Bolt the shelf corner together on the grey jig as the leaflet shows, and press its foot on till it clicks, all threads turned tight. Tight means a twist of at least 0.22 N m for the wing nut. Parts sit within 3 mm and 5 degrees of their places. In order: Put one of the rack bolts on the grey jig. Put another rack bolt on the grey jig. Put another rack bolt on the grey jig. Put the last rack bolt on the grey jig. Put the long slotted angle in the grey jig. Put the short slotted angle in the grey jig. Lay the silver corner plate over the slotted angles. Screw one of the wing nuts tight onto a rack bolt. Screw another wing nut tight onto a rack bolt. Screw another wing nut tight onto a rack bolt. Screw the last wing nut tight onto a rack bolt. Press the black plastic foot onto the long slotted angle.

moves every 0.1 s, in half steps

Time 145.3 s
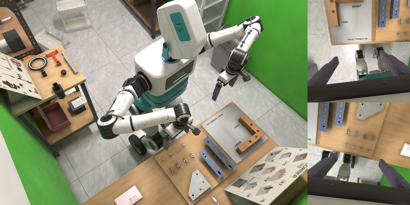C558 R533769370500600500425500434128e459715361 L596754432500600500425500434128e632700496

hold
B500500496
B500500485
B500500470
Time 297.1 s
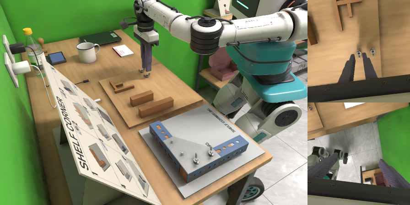C539 R520566556500600500489500599128e572531599 L490624461500600500451500587023e535562401

hold
hold
hold
hold
L498506500
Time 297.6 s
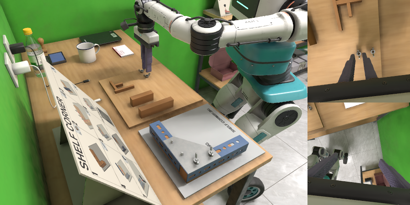C539 R520566556500600500489500599128e572531599 L490625461500600500451500587023e535562401

L498514500
L500522500
L500526500
L500522500
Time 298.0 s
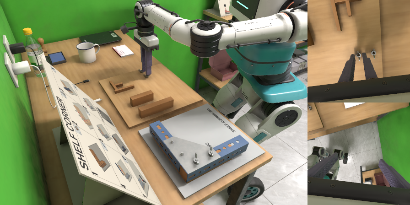C539 R520566556500600500489500599128e572531599 L490629461500600500451500587023e535565401

L500516500500500500477
hold
hold
hold
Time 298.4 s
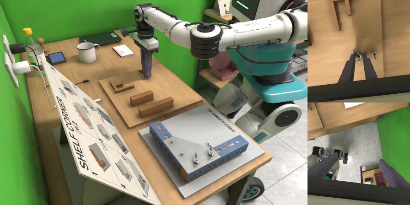C539 R520566556500600500489500599128e572531599 L490631461500600500451500587022e535566401

hold
hold
hold
L500494500
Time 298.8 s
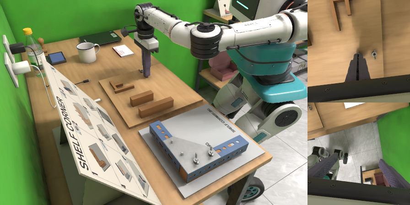C539 R520566556500600500489500599128e572531599 L490631461500600500451500587003e535566401

L500484500
L500462500
L500442498500498500500
L503432488500494500500
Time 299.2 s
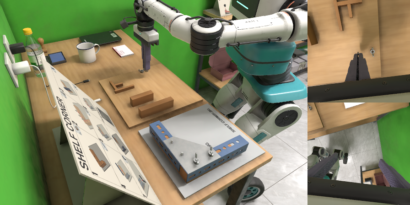C539 R520566556500600500489500599128e572531599 L490621461500600500450500587003e535562401

L507432473500488500500
L511448451500476500500e507472451
L517468428500464498500
L521486411500456498500
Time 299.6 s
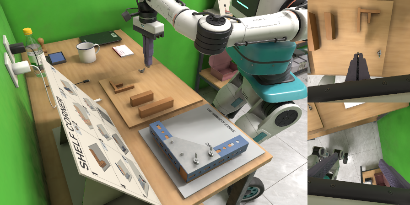C539 R520566556500600500489500599128e573531599 L493611448500600500433499574003e537557390

L524498401500452498500
L523502397500450498500
L523500397500448498500
L524500399500448498500e546500421
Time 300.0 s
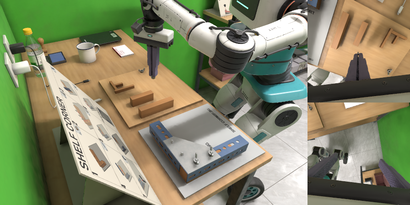C539 R520566556500600500489500599128e573531599 L499611426500600501410500543003e545559371

L524502399498450498500
L523500397498450500500
L525500397500450500500
L523500397500450498500
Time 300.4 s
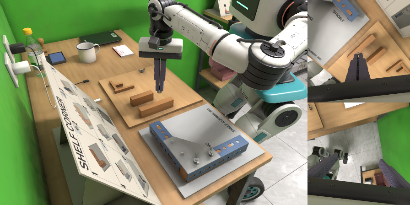C539 R520566556500600500489500599128e572531599 L504611403499600500400499505003e557560355

L523500397500450498500
L524500399500450498500e565494449
L524500399500450500500e564490455
L523500397498450500500
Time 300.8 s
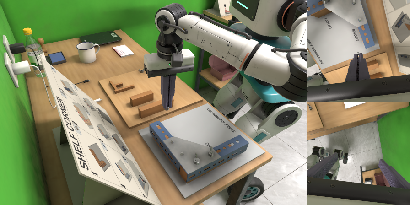C539 R520566556500600500489500599128e572531599 L509611380500600501406500467003e571559344

L523500397498450500500
L523500397500450498500
L524500399500450498500
L522502403498452500500
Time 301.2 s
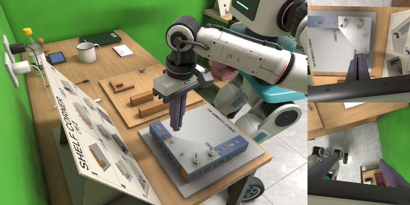C539 R520566556500600500489500599128e572531599 L515612358500600501425501434003e584558338

L519506412498456500500
L515514432498466500500
L509518455498478500500
L506518477498488500500
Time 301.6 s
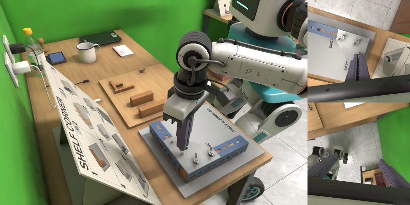C539 R520566556500600500489500599128e572531599 L518615345500600500442500418003e591559335

L503514492500496500500
L500508498
hold
hold
hold
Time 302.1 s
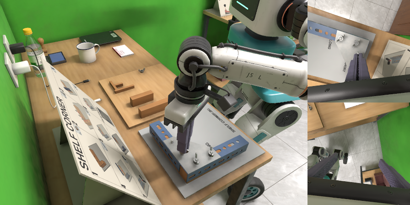C539 R520566556500600500489500599128e572531599 L518616344500600500443500418003e592559335

L500500502500476500500
L500502502500456500500
L500506500500470500500
L500510500500490500500
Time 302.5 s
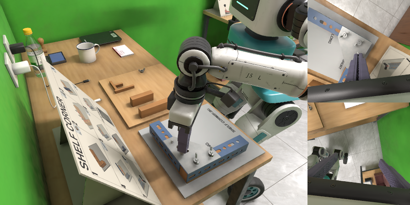C539 R520566556500600500489500599128e572531599 L518617344500600500460500408003e592559335

L500512500
L500510500500508500500
L500506500500546500500e500496500
L500504500500588500500
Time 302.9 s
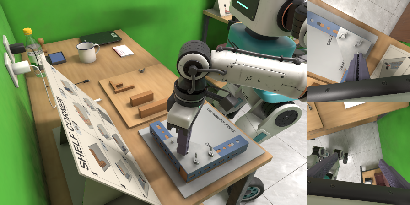C539 R520566556500600500489500599128e572531599 L518618344500600500449500414003e592559335

L500504500500608500500
L500504500500612500500
L500504500500612500500
L500504500500612500500e500492498
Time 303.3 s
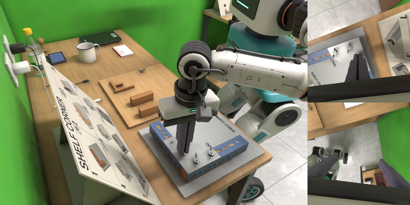C539 R520566556500600500489500599128e573531599 L518618344500600500402500479003e592559335

L500504500500612500500
L500504500500612500500
L500504502500612500500
L500504502500610500500
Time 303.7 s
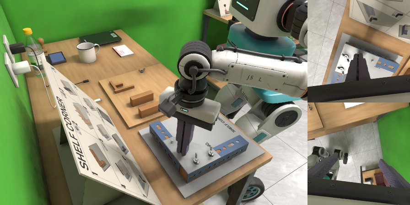C539 R520566556500600500489500599128e572531599 L518618344499600500419500559003e592559335

L500504502500612498500
L500504500500612498500
L502504500500612500500
L502504500500612500500e500496500
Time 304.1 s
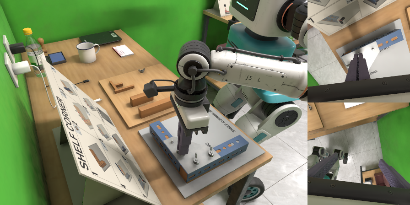C539 R520566556500600500489500599128e572531599 L518618344500600500490500599003e592559335

L500504502500612500500
L500504502500610500500
L500504500500610500500
L500504500500612498500
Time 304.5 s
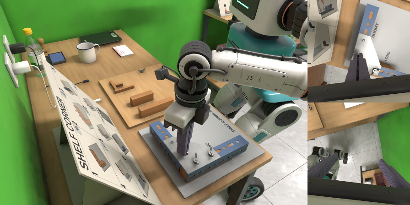C539 R520566556500600500489500599128e573531599 L518618344500600500567500574003e592559335

L500504500500612500500
L502504500500610500500e502492498
L502504500500610500500
L500504500500610500500
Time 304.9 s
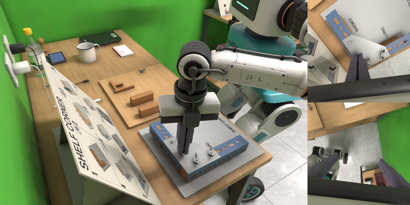C539 R520566556500600500489500599128e572531599 L518618344500600500600500500003e592558335

L500504500500610500500
L500504500500610500500
L500504500500612500500
L500504500500612500500
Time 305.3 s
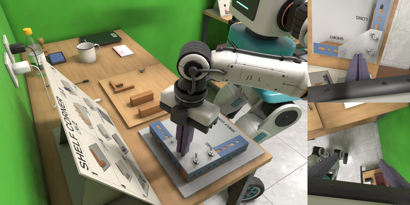C539 R520566556500600500489500599128e572531599 L518619344500600500567500426003e592559335

L500504500500610500500
L500504500500602500500e498496500
L500504500500564500500
L500504500500524500500
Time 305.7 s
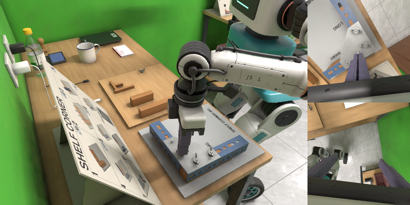C539 R520566556500600500489500599128e573531599 L518619344500600500505500400003e592558335

hold
hold
L500504500500498500520
hold
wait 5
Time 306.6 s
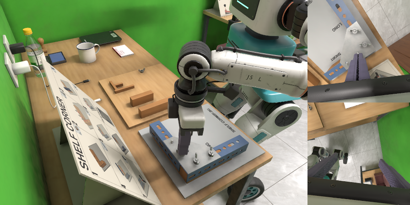C539 R520566556500600500489500599128e573531599 L518619344500600500503500400003e592558335

hold
hold
L500500502500500500500
L500498502500492500500
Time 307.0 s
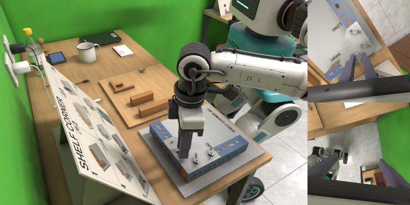C539 R520566556500600500489500599128e573531599 L518619344500600500503500400023e592558335

L500486500500450500500
L500476500500406500500
L500482500500386500500
L498494500500384500500
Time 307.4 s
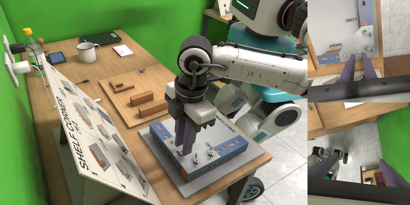C539 R520566556500600500489500599128e573531599 L518616344500600500558500419023e592558335

L500500500500384500500e500492498
L500500500500382500500
L500498498500382500500
L500500500500382500500
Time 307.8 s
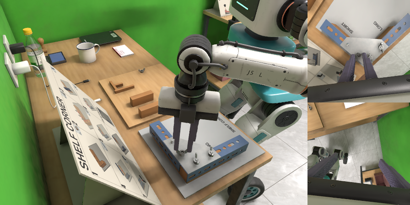C539 R520566556500600500489500599128e572531599 L518615344500600500600500494023e592557335

L500500500500382500500
L500500500500382500500
L500500500500382500500
L500502500500382500500
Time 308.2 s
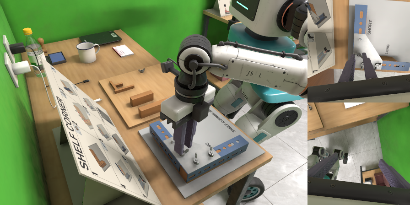C539 R520566556500600500489500599128e572531599 L518616344500600500567500574023e592558335

L500500500502382500500e498498500
L500500500502382500500
L500500500500382500500
L500500500500384500500
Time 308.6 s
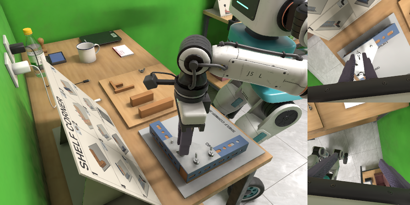C539 R520566556500600500489500599128e572531599 L518616344500600500483500599023e592558335

L500500500500384500500e498498500
L500500500500382500500
L500500500500382500500
L502500500502382500500
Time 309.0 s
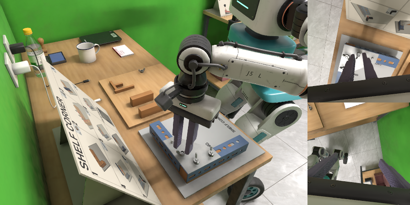C539 R520566556500600500489500599128e573531599 L518616344500600500413500549023e592558335

L500500500502382500500e502494498
L500500500500382500500
L500498500500382500500
L500500500500382500500
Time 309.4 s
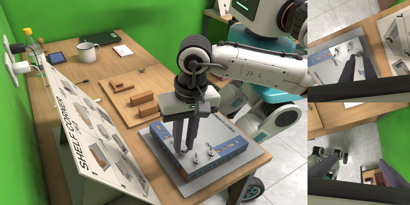C539 R520566556500600500489500599128e572531599 L518615344500600500407500463023e592558335

L500504500500382500500
L500508500500392500500
L500512500500432500500
L500516500500476500477
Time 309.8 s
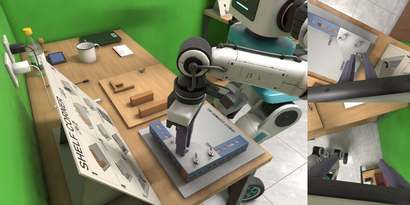C539 R520566556500600500489500599128e572531599 L518617344500600500457500410023e592559335

L500512500
hold
hold
L500500500500508500500
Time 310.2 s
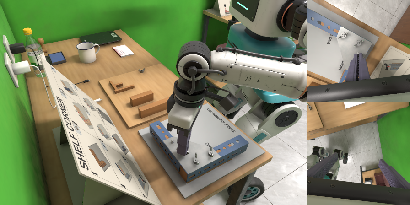C539 R520566556500600500489500599128e572531599 L518619344500600500458500409003e592559335

L500500500500550500500
L500500500500594500500e500496500
L500500500500614500500
L500500500500618500500
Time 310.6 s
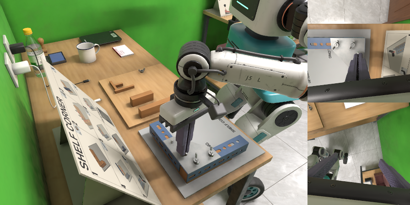C539 R520566556500600500489500599128e572531599 L518619344500600500414500448003e592559335

L500500500500618500500
L500500500500618500500
L500500500500618500500e498496500
L500500500500618500500
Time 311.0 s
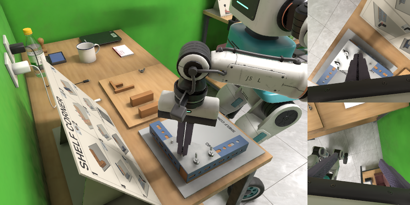C539 R520566556500600500489500599128e573531599 L518619344500600500406500535003e592559335

L500500500500618500500
L500500500500618500500
L500500502500618500500
L500500502500618500500e498496500
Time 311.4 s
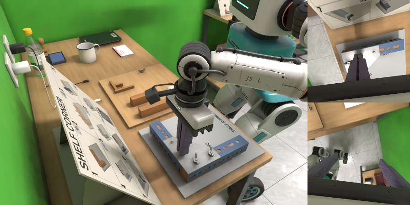C539 R520566556500600500489500599128e573531599 L518619344500600500468500595003e592559335

L500500500500618500500
L500500500500618500500
L500500500500618500500
L500500500500618500500
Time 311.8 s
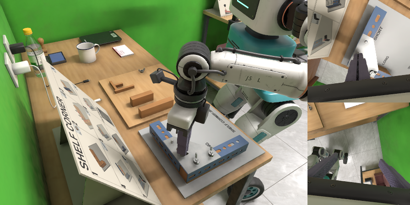C539 R520566556500600500489500599128e573530599 L518619344500600500554500584003e592559335

L500500500500618500500e502492498
L500500500500618500500
L500500500500618500500
L500500500500618502500
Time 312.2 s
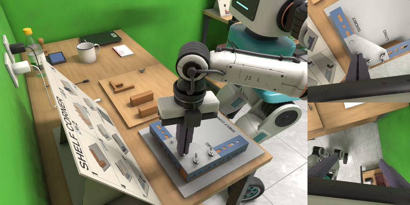C539 R520566556500600500489500599128e572531599 L518619344501600500599499510003e592558335

L500500500500618502500
L500500500500618500500
L500500500500618500500
L500500500500618500500e500496500
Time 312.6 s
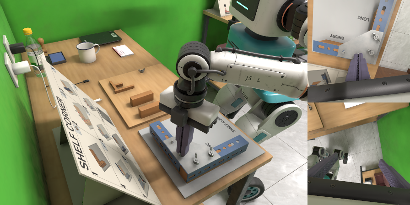C539 R520566556500600500489500599128e572531599 L518619344500600500570500429003e592559335

L500500500500618500500
L500500500500608500500
L500500500500568500500
hold
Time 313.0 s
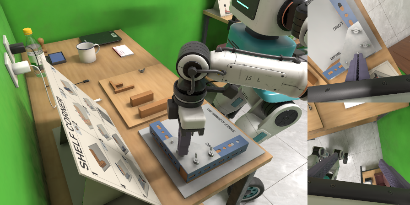C539 R520566556500600500489500599128e573531599 L518619344500600500504500400003e592558335

hold
L500500500500500500500
L500500500500500500520
hold
hold
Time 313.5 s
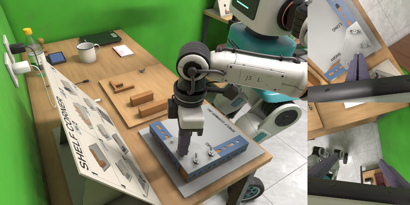C539 R520566556500600500489500599128e573531599 L518619344500600500503500400006e592558335

hold
hold
hold
L500498500500492500500
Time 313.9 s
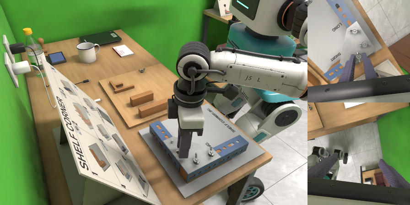C539 R520566556500600500489500599128e573531599 L518619344500600500504500400023e592558335

L500488500500450500500
L500480500500406500500
L500486500500388500500e500490498
L500496500500384500500
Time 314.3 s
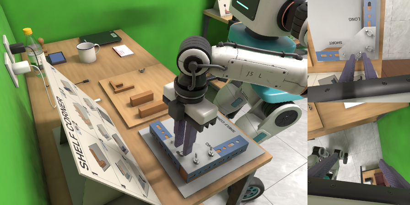C539 R520566556500600500489500599128e572531599 L518616344500600500566500425023e592557335

L500498500500382500500
L500500500500382500500
L500502500500382500500
L500500500500382500500
